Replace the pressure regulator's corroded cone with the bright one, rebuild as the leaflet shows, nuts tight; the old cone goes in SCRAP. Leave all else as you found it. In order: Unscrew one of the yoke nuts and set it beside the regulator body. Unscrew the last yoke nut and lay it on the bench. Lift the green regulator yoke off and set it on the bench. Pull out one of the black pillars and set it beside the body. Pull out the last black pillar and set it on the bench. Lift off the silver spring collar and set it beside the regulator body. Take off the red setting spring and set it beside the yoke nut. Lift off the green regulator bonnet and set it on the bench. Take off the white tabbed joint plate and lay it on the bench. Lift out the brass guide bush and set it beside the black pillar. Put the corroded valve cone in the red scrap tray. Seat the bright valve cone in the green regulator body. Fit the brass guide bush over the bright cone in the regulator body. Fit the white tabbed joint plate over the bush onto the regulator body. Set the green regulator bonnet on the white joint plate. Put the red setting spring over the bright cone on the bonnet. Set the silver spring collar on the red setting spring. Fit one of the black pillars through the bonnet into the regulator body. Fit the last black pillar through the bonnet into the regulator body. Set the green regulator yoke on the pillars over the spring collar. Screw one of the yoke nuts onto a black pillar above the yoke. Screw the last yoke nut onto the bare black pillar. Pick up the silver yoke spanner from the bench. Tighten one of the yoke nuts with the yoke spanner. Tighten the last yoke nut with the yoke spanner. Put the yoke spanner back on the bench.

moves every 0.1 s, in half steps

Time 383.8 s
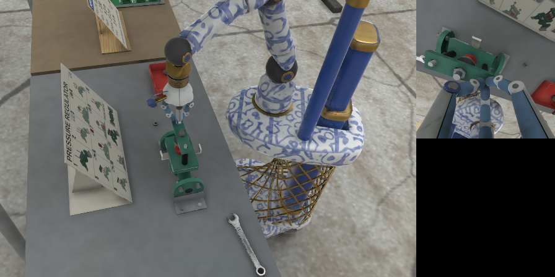C549 R492709452500600500486500599005t500489644i509504644m491505644e553627503

R499476503500492500500t500490503i509507503m491506503
R496474506500478500500t500495501i506504502m494504502
R489476523500454500500
R479478539500434500500
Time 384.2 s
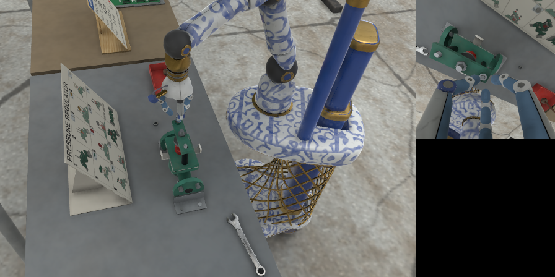C549 R491704454500600500469500595025t500480647i517510647m482510647e554627504

R471486552500418500500
R467496559502408499500
R466506564502404499500
R466514564500402500500e484504528
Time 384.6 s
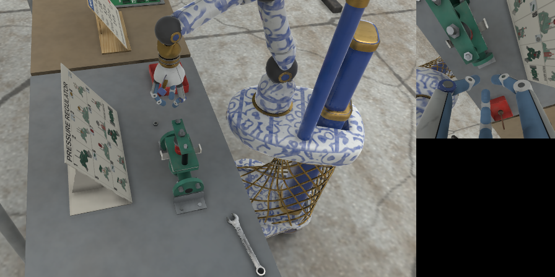C549 R484702466500600500418500558025t500480646i518510647m482510647e553626509

R466522562500402500500e480506530
R467528559500402500500e480506528
R470534554500402500500e479508526
R473540551501402502500
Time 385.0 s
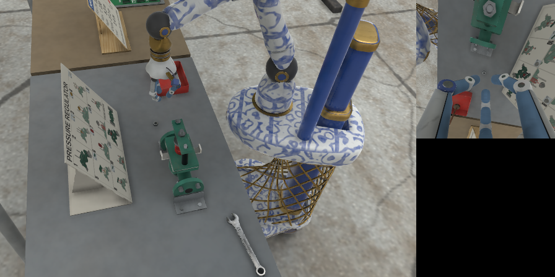C549 R477708479500600500401500489025t500480646i518510647m482510647e548628515

R474546549501402502500
R477550546500404500500
R478556541502404499500
R480560536501402502500
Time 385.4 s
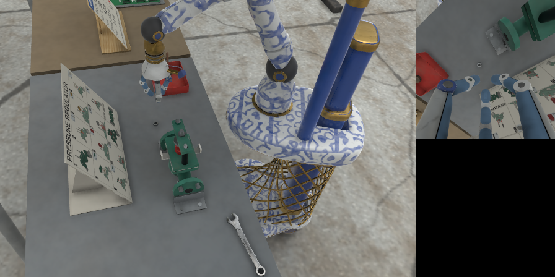C549 R472719489501600500432500427025t500480646i518510647m482510647e542631521

R483562531501402502500
R486564528500402500500e465528539
R488566521500404500500e461532540
R491568518501404502500
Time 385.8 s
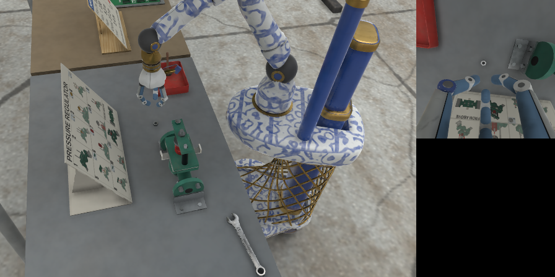C549 R469733495501600500497500400025t500480646i518510647m482510647e535637529

R494568513501402502500
R495568510500404500500
R496564506500414500500
R499554503499426503500
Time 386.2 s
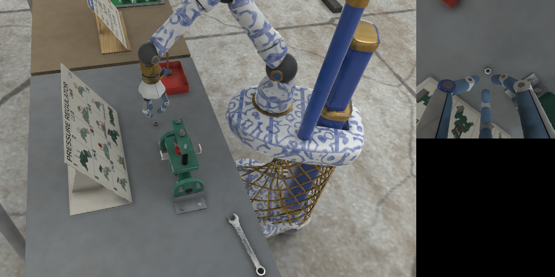C549 R467748497501600500562500421025t500480646i518510647m482510647e527645535

R500538500499448503500
R500522500501468502500
R500510500500486500500
R500502500500496500500
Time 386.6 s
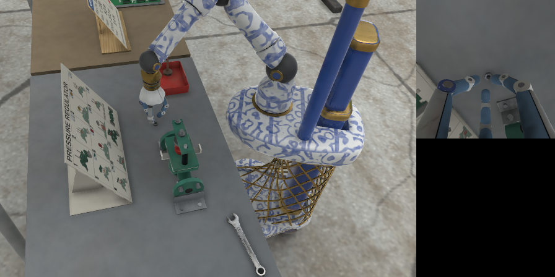C549 R467754497500600500581500441025t500480646i518510647m482510647e524648538

hold
hold
hold
R503500501500496500500
R502500499500492500500
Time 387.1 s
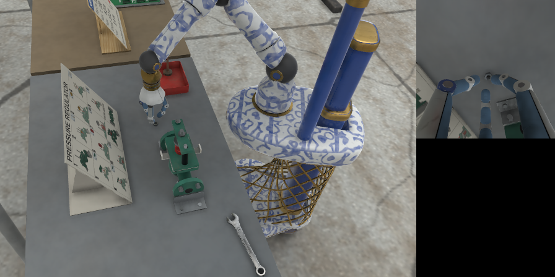C549 R467754497500600500582500442025t500480646i518510647m482510647e524648538

R504498499500488500500
R506498498500482500500
R506500500500478500500
R506500498500478500500
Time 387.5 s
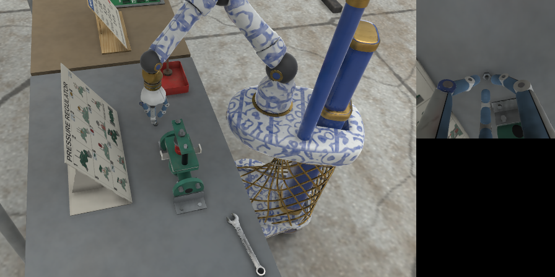C549 R468754497500600500588500453025t500480646i518510647m482510647e524649539

R506500498500484500500
R504500499500490500500
hold
R500500500500498500500
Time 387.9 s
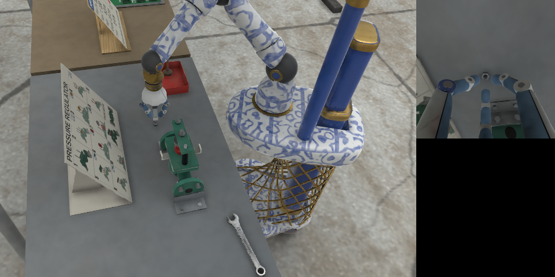C549 R469754497500600500592500460025t500480646i518510647m482510647e524649540

hold
hold
hold
R500508500
R500518500
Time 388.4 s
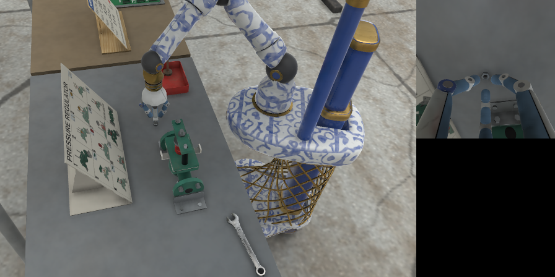C549 R469755497500600500592500461025t500480646i518510647m482510647e524649539

R500528500
R499534498
R499528498
R500520500
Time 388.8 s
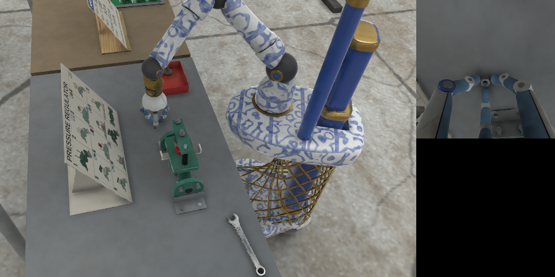C549 R469761496500600500592500461025t500480646i518510647m482510647e521652539

hold
hold
Rm501500500
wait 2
Rt500505500i496498500m504498500
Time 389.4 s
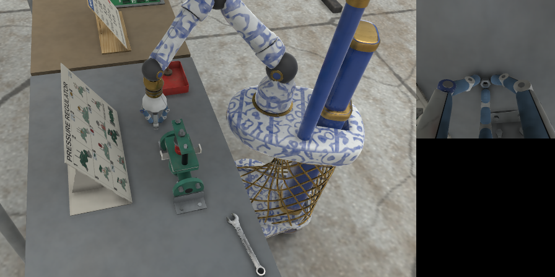C549 R469762496500600500592500461024t500480646i517510646m483510646e521652539

R500504500
Rm504498500
Rt500505500i496498500m504498500
Ri496498500m504497500
Rt500502500m504497500
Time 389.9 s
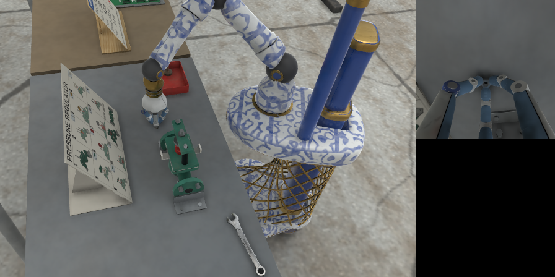C549 R469762496500600500592500461014t500486647i513508647m487508647e521652539

Rt500502498i497498498m504497498
R501506502t500505497i494497496m506496496
R501500502
R501488502t500504498m505497497
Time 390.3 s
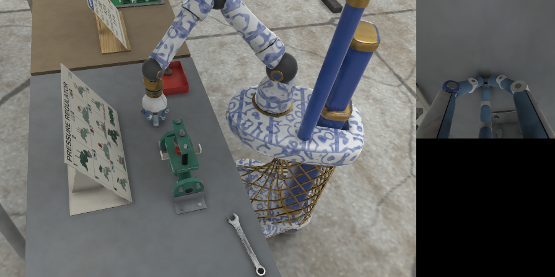C549 R469762496500600500592500461013t500486646i513507646m487507646e521652539

R500464500500496500500i495497498
R501438497500490500500e523480511
R504420494500482500500
R506406487500478500500
